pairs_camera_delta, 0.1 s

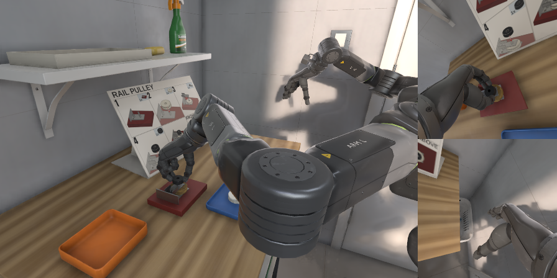R 365 -168 1006, 0 92 39, -52 -33 79, 96, tips 15 -12 123, 21 106 124, 4 106 125, -13 107 122, -28 104 102. L -85 103 658, 0 92 40, 96 11 -25, 24, tips 15 -27 124, 23 -66 125, 6 -66 125, -10 -43 56, -22 -42 51. Base. Camera 419, 0 -92 -39

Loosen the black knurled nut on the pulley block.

R: position x=+0 y=+0 z=+0 | L: position x=-2 y=+1 z=+0 rotation rx=-0.6 ry=-28.4 rz=-12.0 grip=-15 thumb thumb_x=+1 thumb_y=-14 thumb_z=-3 index index_x=-1 index_y=+4 index_z=-1 middle middle_x=+0 middle_y=+5 middle_z=-2 ring ring_x=+0 ring_y=+1 ring_z=+0 little little_x=+1 little_y=+0 little_z=+0 | base forward=+0 left=+0 turn_left=+0.0
